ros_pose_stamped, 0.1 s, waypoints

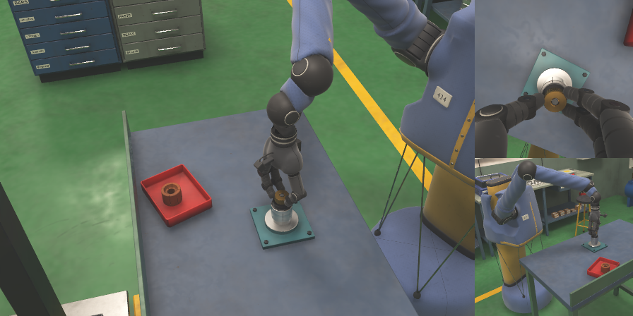R 792 -29 977, 0 0 -100, 2 -100 0, 26, tips 0 -25 175, 15 24 177, -15 23 178. Base. Camera 1359 667 1886, -40 -64 -66, -82 57 -5
pose: {position: {x: 0.7921, y: -0.0289, z: 0.9770}, orientation: {x: 1.000, y: 0.010, z: 0.000, w: 0.001}}
gripper: {position: 0.0263}
thumb: {thumb_x: 0.0000, thumb_y: -0.0252, thumb_z: 0.1755}
index: {index_x: 0.0152, index_y: 0.0237, index_z: 0.1774}
middle: {middle_x: -0.0152, middle_y: 0.0234, middle_z: 0.1776}
base: {forward: 0.0000, left: 0.0000, turn_left: 0.000}

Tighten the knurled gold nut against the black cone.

pose: {position: {x: 0.7935, y: -0.0287, z: 0.9779}, orientation: {x: 0.952, y: -0.306, z: -0.002, w: 0.000}}
gripper: {position: 0.0121}
thumb: {thumb_x: 0.0000, thumb_y: 0.0021, thumb_z: 0.1629}
index: {index_x: 0.0152, index_y: 0.0018, index_z: 0.1686}
middle: {middle_x: -0.0152, middle_y: 0.0016, middle_z: 0.1689}
base: {forward: 0.0001, left: 0.0001, turn_left: 0.000}
